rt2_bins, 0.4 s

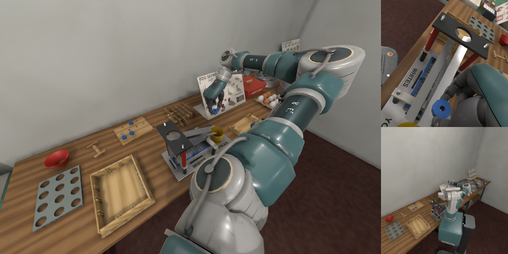R 183 -570 248, -16 3 -99, 51 86 -6, 12, tips 14 29 124, 15 66 125, 6 45 63, -10 43 56, -22 42 51. Base. Head -65 45. Camera 85 -81 626, 30 -64 -71, -91 -42 0

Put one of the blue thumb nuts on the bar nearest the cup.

0 182 125 83 141 136 129 255 128 128 128 128 128 128 128 128 128 128 128 128 128 128 128 128 128 128 128 128
